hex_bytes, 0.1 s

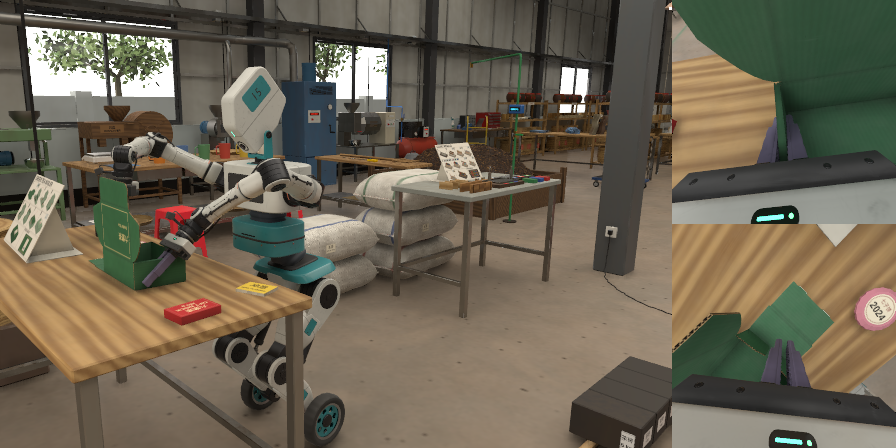R -743 429 1896, -9 99 -6, 24 8 97, 9. L -574 528 1629, -57 64 -51, -66 0 75, 9. Base. Camera 556, 0 21 98, 100 0 0

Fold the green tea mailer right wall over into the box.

8B383A83B827823646FFF7E87E17E88248047D3EEF800800800
